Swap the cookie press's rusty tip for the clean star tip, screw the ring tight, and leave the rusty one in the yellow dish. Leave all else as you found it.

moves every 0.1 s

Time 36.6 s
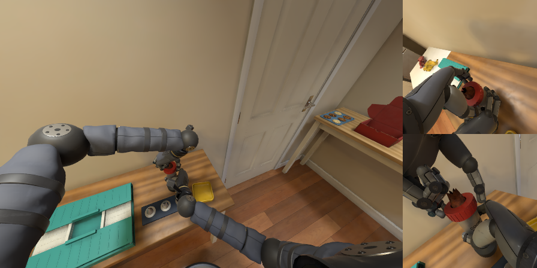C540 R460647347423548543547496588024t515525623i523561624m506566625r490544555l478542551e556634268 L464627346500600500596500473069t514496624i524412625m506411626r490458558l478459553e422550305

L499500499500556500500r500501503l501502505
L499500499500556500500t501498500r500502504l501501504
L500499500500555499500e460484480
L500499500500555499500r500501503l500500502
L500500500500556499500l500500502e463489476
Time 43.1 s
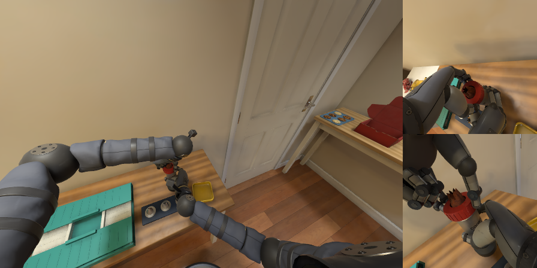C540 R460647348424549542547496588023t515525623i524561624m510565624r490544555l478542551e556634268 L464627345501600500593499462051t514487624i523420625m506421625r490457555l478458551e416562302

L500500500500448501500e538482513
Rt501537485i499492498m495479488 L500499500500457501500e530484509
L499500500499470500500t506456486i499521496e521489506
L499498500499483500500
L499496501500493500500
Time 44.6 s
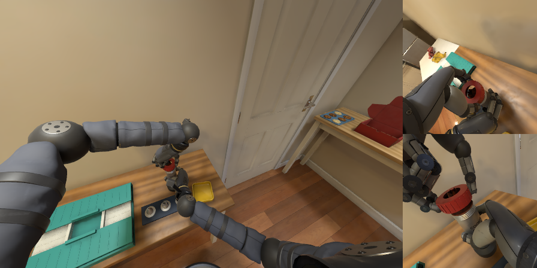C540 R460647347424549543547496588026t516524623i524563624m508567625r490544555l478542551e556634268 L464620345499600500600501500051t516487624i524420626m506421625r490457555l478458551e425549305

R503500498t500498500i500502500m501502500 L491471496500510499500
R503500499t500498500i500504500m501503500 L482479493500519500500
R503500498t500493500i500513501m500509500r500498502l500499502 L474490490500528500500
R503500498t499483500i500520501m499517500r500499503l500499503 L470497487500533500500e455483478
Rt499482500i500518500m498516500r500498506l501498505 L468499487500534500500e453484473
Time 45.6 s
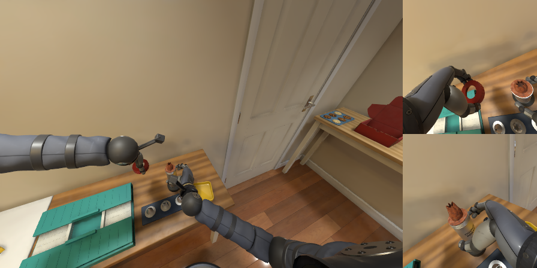C540 R468638344429558540547497588066t515506624i523587625m507587625r490542564l479539558e561633270 L437612335500600500551500414051t517487624i524420626m506421625r490457555l478458551e382536277

R507455497490500486500r500500502e479492527 L469500487500535500500
R503456499490500485500r500499501e469490531 L469500488500534500500t503456486m500520494
R502458500491500485500r500499501e465487532 L470500489500533500500
R502464499493500488500e469486528 L475500490500528500500e481513453
R502473499495500491500 L481499493500521500500e488514467
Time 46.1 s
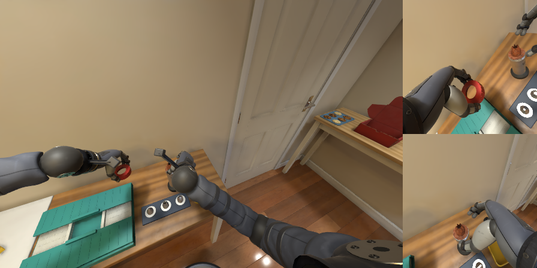C540 R472619342445578530547499588066t515506624i523587625m507587625r490541565l478539559e548628285 L422612329500600500498500400051t516487624i524420626m506421625r490457555l478458551e366541248

R502484500496500495500 L489499496500513500500e494508481
R501494501498500498500 L496499499500506500500
L500500500
hold
hold
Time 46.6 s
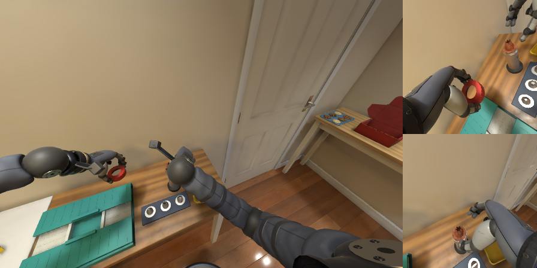C540 R472613342450582526547500588066t515506624i523587625m507587625r490541566l478539559e544626288 L418611328500600500482500402051t516487624i524420626m506421625r490457555l478458551e364543243

Ri500502500m500499500
Rt500495501i498507501m499486496
Rt500489501i495513500m498464478 Lt502456486
Rt500484499i493515498m499461460
Rt501487498i494510497m502474457
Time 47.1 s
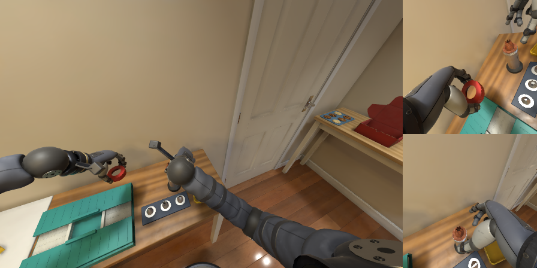C540 R472613342450582526547500588066t515495625i519600625m505552602r490541566l478539559e544626288 L418612328500600500482500402051t515487624i524420626m506421625r490457555l478458551e364543243

hold
Rt500497499m501499490
Rm500500497
hold
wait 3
R500501499t500510502i500491502
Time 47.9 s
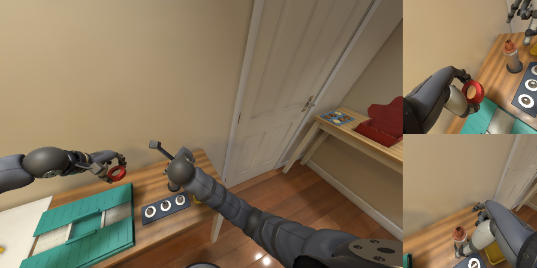C540 R472613342450582526547500588071t515488623i515605623m506544575r490541566l478539559e544626288 L418612328500600500482500402051t515487624i524420626m506421625r490457555l478458551e364543243

R499503499t500518502i500481502
R498505499t500516501i500482501
R498506499t500511500i500487500
R497507500t500511500i500487500
R497507501t500509500i500492500
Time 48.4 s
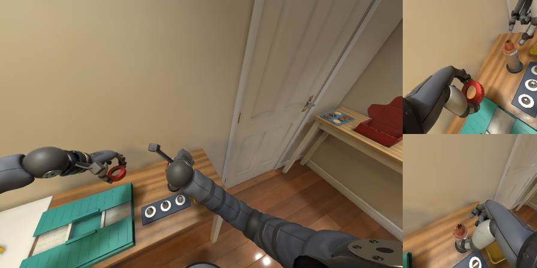C540 R471617342450583526547500588036t515511625i515579625m506544575r490541566l478539559e544626287 L418612328500600500482500402051t515487624i524420626m506421625r490457555l478458551e364543243

R496507501i500496500m500500499
R496507501t500501500i500498500
R496508502t500503500i500496500 Lt505456486
R496508502t500503500
R496508502t500504500
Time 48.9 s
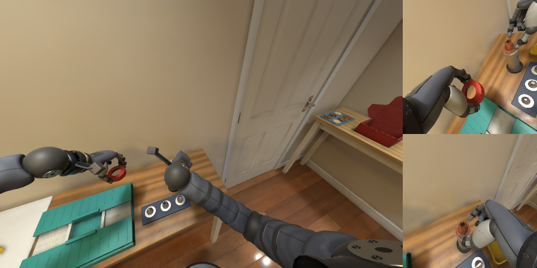C540 R468621343450582526547500588027t515516625i516574625m506544574r490541566l478539559e544627285 L418612328500600500482500402051t515487624i524420626m506421625r490457555l478458551e364543243

R496507502t500501500
R496507502t500506499i500494499m500500499r500500499
R496506502t500502500i500499500m500500501r500500501
R497505502t500506499i500496499m500500499r500500499
R498504501t500499500i500503501m500500501r500500501
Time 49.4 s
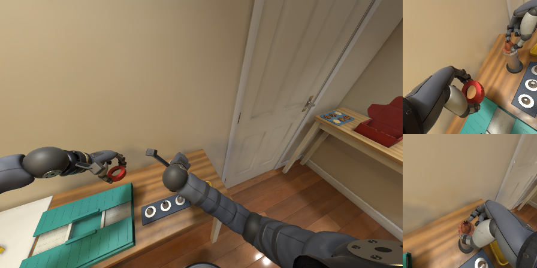C540 R466624344450582526547500588022t515521624i516571625m506544574r490541566l478539559e543627285 L418612328500600500482500402051t515487624i524420626m506421625r490457555l478458551e364543243

R498503501t500499500
R498503501t500502501i500499501
R499502501t500504500i500495500
R499502500t500505500i499494500
Rt500505500i500494500
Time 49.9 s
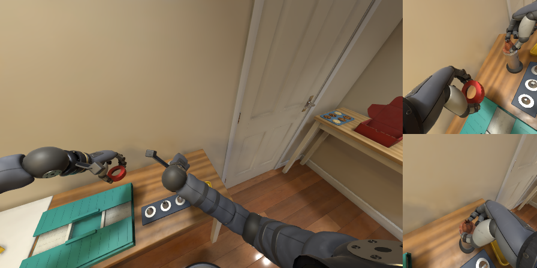C540 R465625344450582526547500588016t515525624i515568626m506544574r490541566l478539559e543627284 L418612328500600500482500402051t515487624i524420626m506421625r490457555l478458551e364543243

R500500500t500504500i500494500
Rt500501500i500494500
Rt500502499i500496498
Rt500507498i501492497m500500497r500500498l501501498
Rt500511497i501491497r500500497
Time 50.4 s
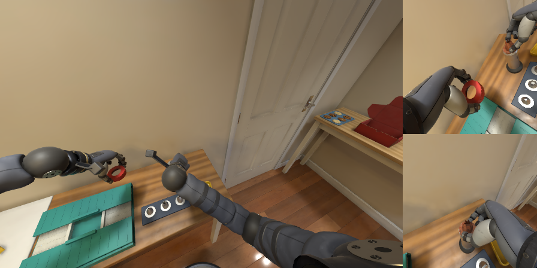C540 R465625344450582526547500588012t515527624i515564625m506544573r490541565l479539558e543627284 L418612328500600500482500402051t515487624i524420626m506421625r490457555l478458551e364543243

R500498500i501490498m500500497l501501497
Rt501510498m500500497r500500497
R500495499i502490497m500500497r500500497l500500498
R500493499m500500497r500500497l500500498
R500492500
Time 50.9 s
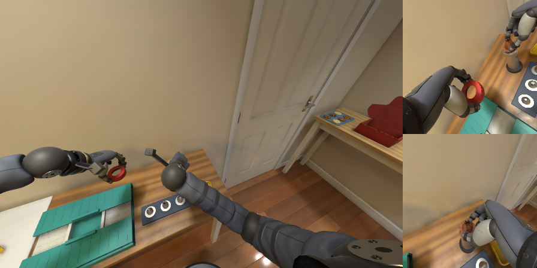C540 R465623344450582526547500588012t515527624i516564625m507544568r490541561l479540555e542627285 L418612328500600500482500402051t515487624i524420626m506421625r490457555l478458551e364543243

R500493500m500500497r500500497l500501498
R500495500e500497505
Rm500500497r500501497l500501498
hold
Rm500501497l500501498
R501499499r499501499
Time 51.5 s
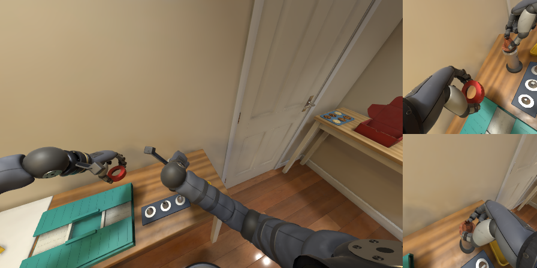C540 R465622344450582526547500588012t515527624i516564625m507544564r490541557l478541552e542626286 L418612328500600500482500402051t515487624i524420626m506421625r490457555l478458551e364543243

R506491498
R514484497
R529488494
R543500491
R545516490500501499500e545511483
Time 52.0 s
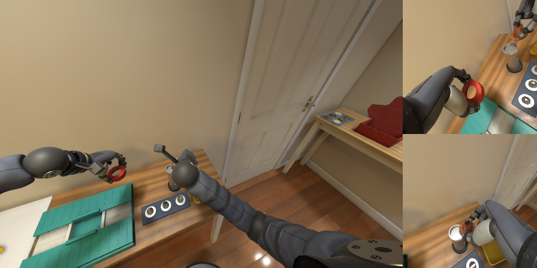C540 R474617342450582526547500588012t515527624i516564625m507545563r490542556l478542551e550628284 L418612328500600500482500402051t515487624i524420626m506421625r490457555l478458551e364543243

R541530490e548509478
R534540491499501499500
R530544493499501499500t502511497r500501499
R527544494499501498500
R526541494e536498477
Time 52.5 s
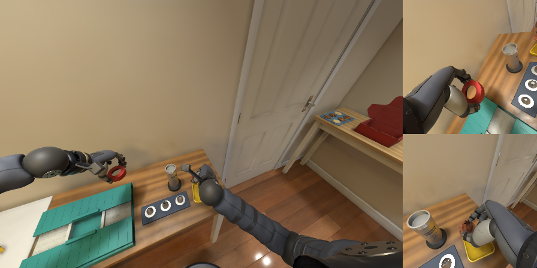C540 R495638337452584526548500588012t516528624i516564625m507545563r490543556l478542551e573631270 L418611328500600500482500402051t515487624i524420626m506421625r490457555l478458551e364543243

R521533495e529496483
R515524496e519496488
R508512498500501499500
hold
hold
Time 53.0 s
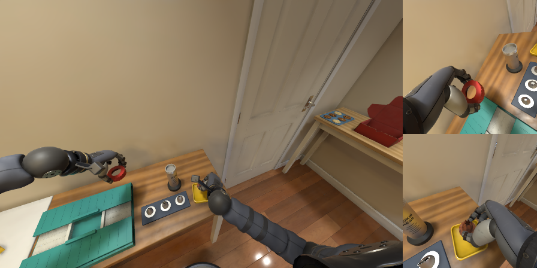C540 R502648336453584526549500587012t516528624i516565625m507545563r490543556l478542551e581630265 L418611328500600500482500402051t515487624i524420626m506421625r490457555l478458551e364543243

hold
R501510499
R502520498
R503526497
R503527497t501507498i501492498
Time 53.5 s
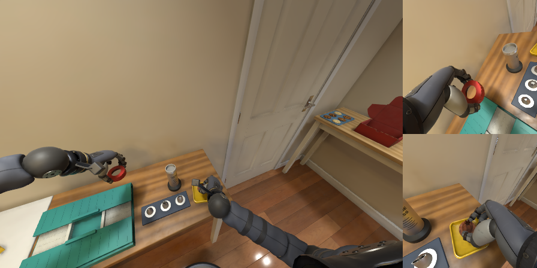C540 R502655335454585526549500587012t516528624i516565625m507545563r490543556l478542551e582630262 L418611328500600500482500402051t515487624i524420626m506421625r490457555l478458551e364543243

R502523497t500503499i500497499
R501516498t500499500i500501500e503499498
R500508499t500498500i500502500
Rt500497500i500503500
Rt500496500i500504500
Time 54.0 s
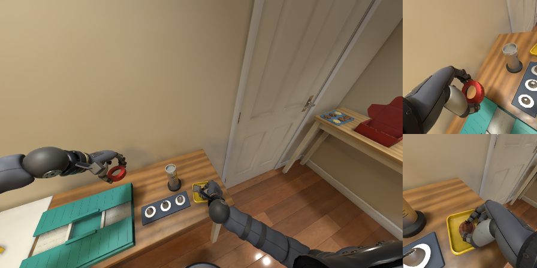C540 R503663334454585526549500587016t516525624i516567625m507545563r490543556l478542551e583630260 L418612328500600500482500402051t515487624i524420626m506421625r490457555l478458551e364543243

R500497500t500492500i500510500m500499505r500498504l500498504
R500488500t500493500m500499506r500499504l500499503
R499478500m500500506r500498507l501498506
R494471497500499500500t500497500m500500506l501500503
R486469492500498501500m500500505r500500503l500500503
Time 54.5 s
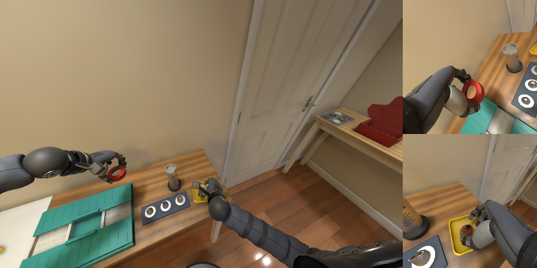C540 R502655334453584526549500587028t515517624i516577625m507544570r490540563l478540556e582630261 L418612328500600500482500402051t515487624i524420626m506421625r490457555l478458551e364543243

R473478485500497501500m500500504r500500502l500500502e479506505
R462489479500496501500r500500502e471508502
R456495476500496500500r500500502e467509498
R456496475501495500500l501500501e466508497
R458496476501495501500r500500501e468506496
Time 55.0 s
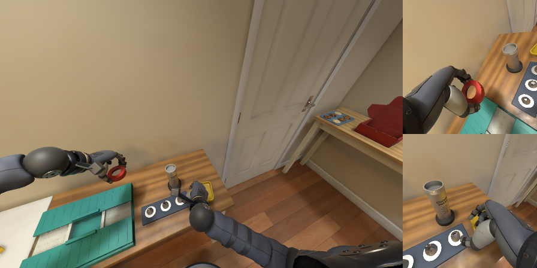C540 R482648323451584523542500591029t515516624i516577625m507544574r490541565l478540558e568634262 L418612328500600500482500402051t515487624i524420626m506421625r490457555l478458551e364543243

R461497478500496501500e470505496
R469497483500497501500l500499501
R479498488500498501500
R489499493
R497499498500499500500
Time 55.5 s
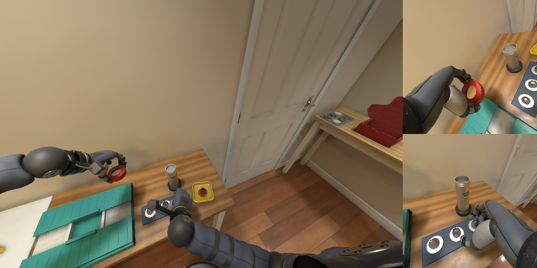C540 R468646315449583521538500592029t515516624i516577625m507544574r490540566l478539560e556636260 L418611328500600500482500402051t515487624i524420626m506421625r490457555l478458551e364543243

R501500500
Lt506456486m499520495
R500502500t500504500i500497500
R495509501
R490517503t499502500
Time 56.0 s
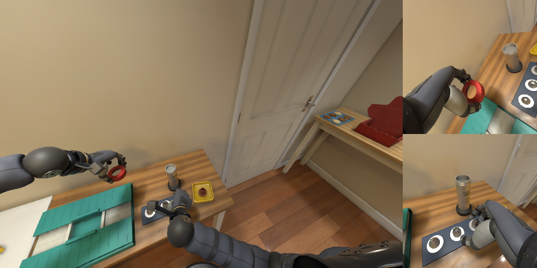C540 R467648315449583521537500593026t516519624i516575625m507544574r490540566l478539560e556636260 L418611328500600500482500402051t518487624i523420626m505421626r490457555l478458551e364543243

R486524504t500502500i500498500
R485526504t500507499i500493499m500500498r500500498l501501498e492499503 Lt502456485
R487524504t500501500i500499500m499500500r500499500l501500500
R490519504t500505500i500495500m500499499r500500499l500500499
R494511502t500502501m500500501r500500501l500500501
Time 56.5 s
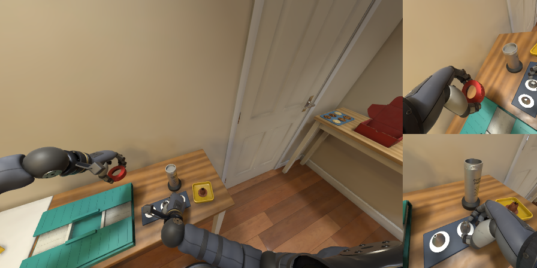C540 R460661317449583521537500593019t515523624i516571625m506544573r490540565l479539559e552636260 L418612328500600500482500402051t518486624i523419626m505421626r490457555l478458551e364543243

R497504501m500500501 Lt501457486i499523495
Rt499503500i499497500
Rt499504500i499497500
Rt499500500i500496500
Rt500502499i500497499
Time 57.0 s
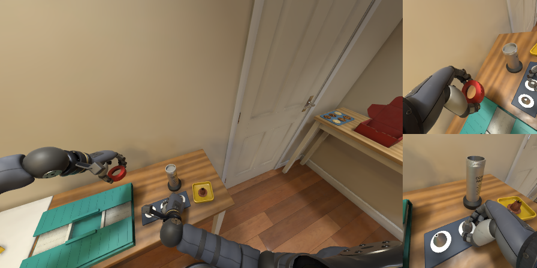C540 R459661318449583521537500593014t515526625i515567625m506544574r490540566l479539560e551636260 L418612328500600500482500402051t516486624i525419625m506420626r490457555l478458551e364543243

Rt501507498i501494498m500500498r500500498l500500498
Rt501512497i501491497m500500497r500500497l501500497
R500499500m500500497
R500498500i501491498m500500497r500500497l501501497
R500495500m500500497r500500497
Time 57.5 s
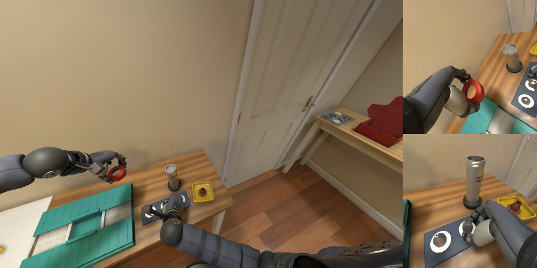C540 R459661318449583521537500593012t515527624i515565625m506544571r490540563l479539557e551636260 L418612328500600500482500402051t516486624i525419625m506420626r490457555l478458551e364543243

R500493500m500500497l500500498
R500492500m500500497r500500497l500500498
R500493500
R501495500m500500497r500501497l500501498
hold
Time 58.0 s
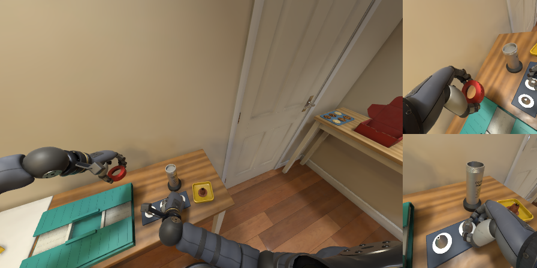C540 R459658318449583521537500593012t515527624i515565625m507544566r490540559l479540553e551636261 L418612328500600500482500402051t516486624i525419625m506420626r490457555l478458551e364543243

Rm500500497r500501498l500501498
hold
R500498499
R500487499m500501499r500501499l500501499
R500474501e494499506
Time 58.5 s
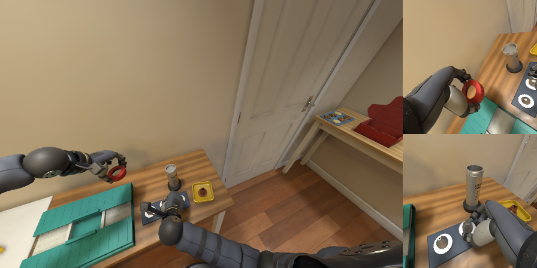C540 R460654318449583521537500593013t515527624i515565625m507544563r490542556l478542551e550636261 L418612328500600500482500402051t516486624i525419625m506420626r490457555l478458551e364543243

R501460505500501500500e489498511
R501451508500503500500r499501499e482496513
R502446513500504500500e479492524
R503446517500505500500e482486542
R504448520500505500500e486480555
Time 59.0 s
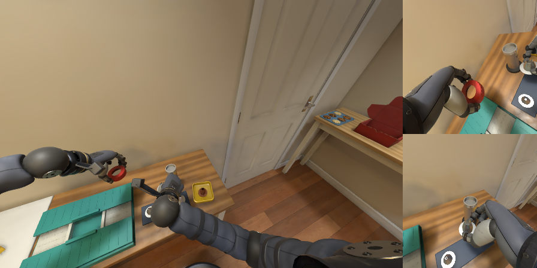C540 R461630323450583524542500591013t515527624i515565625m507545563r490543556l478542550e542632273 L418612328500600500482500402051t516486624i525419625m506420626r490457555l478458551e364543244

R505454524500505500500e491474559
R508474535e503477548
R511494544e512485530
R511504539e513493515
R508504528500501500500e509496508
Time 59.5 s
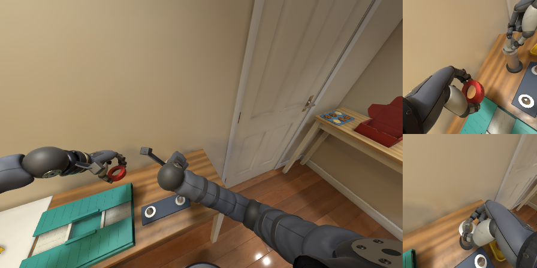C540 R465619342451583526546500589013t515527624i515565625m507545563r490543556l478542550e544623293 L418611328500600500482500402051t516486624i525419625m506420626r490457555l478458551e364543243

R504503515
R501501504500500500500
hold
R500500499
R500501500
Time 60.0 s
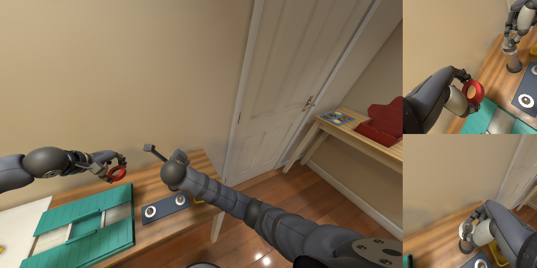C540 R466620345451583526547500588013t515527624i515565625m507545563r490543556l478542550e545622294 L418611328500600500482500402051t516486624i525419625m506420626r490457555l478458551e364543243

R499506500
R499511499501500501500t501507498i502493498
R499513499t500502500i500497500
R500511500t500499500i500501500
Rt500498500i499502500
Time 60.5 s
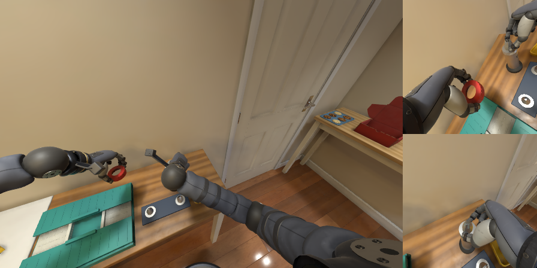C540 R465625345450583527547500588015t515526624i515567625m507545563r490543556l478542550e547624292 L418611328500600500482500402051t516486624i525419625m506420626r490457555l478458551e364543243

R500502500t500497500i500503500
Rt500496500i500504500
R501500499t500488500i500512500m500499505r500500503l501498503
R507499496501500501500t500481500i500519500m500499506r500499503l500499503
R514499492502500502500i500516500m500500506r500498507l501498506
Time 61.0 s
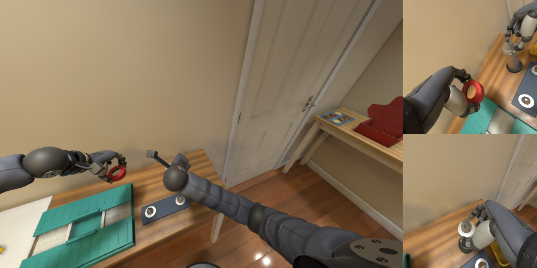C540 R467625344450582527547499588033t515514624i515580625m507544567r490542558l478541553e548624291 L418612328500600500482500402051t516486624i525419625m506420626r490457555l478458551e364543243

R521499489502500504500t500490500m500500506r500499503l500499503 Li497523495m500521493
R524499487502500505500i500503500m500500505r500500502l501498503e529506490
R521499489503500504500r500500502l501499503
R515499492502500503500m500500502
R507500496r500500502
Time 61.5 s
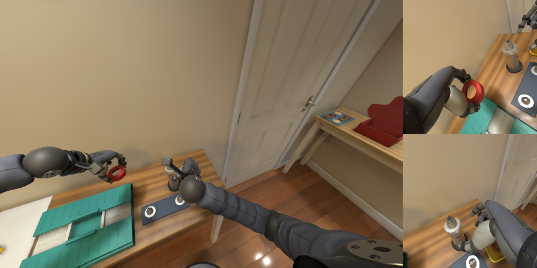C540 R476624339444577530547499588047t515504624i515589625m507544573r490541563l479539558e560627286 L418611328500600500482500402051t516486624i524419625m506420626r490457555l478458551e363543243

Rr500500502l500500501
hold
hold
Rr500500501
Rt500498500i501503500m499500504
Rt500493501i504508501m499505523
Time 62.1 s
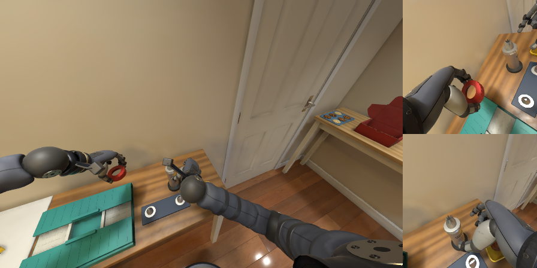C540 R477624338444577530547499588049t515503624i515591626m506543577r490541566l478539559e561627286 L418611328500600500482500402051t516486624i524419625m506420626r490457555l478458551e364543243

Rt500488500i506512500m498528544
Rt501487498i506510499m498551543
Ri505508498m499549526
Rt500495499m503536507
Rm503518500
